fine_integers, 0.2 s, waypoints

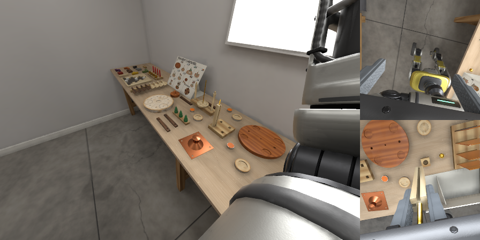R 63 -596 1231, 0 0 -100, -100 -1 0, 22. L 307 152 1406, 0 0 -100, 0 -100 0, 110. Base. Head -35 40. Camera 111 -49 1371, 63 -44 -64, -57 -82 0
6334,-59645,123051,22278,-22137,5,2170,30655,15214,140646,-31406,-6,38,11000,0,0,0,-6090,6965

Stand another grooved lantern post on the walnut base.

6256,-59630,123076,22282,-22143,18,0,30566,15233,140671,-31408,-6,19,11000,-5483,3,-4,-6082,6962
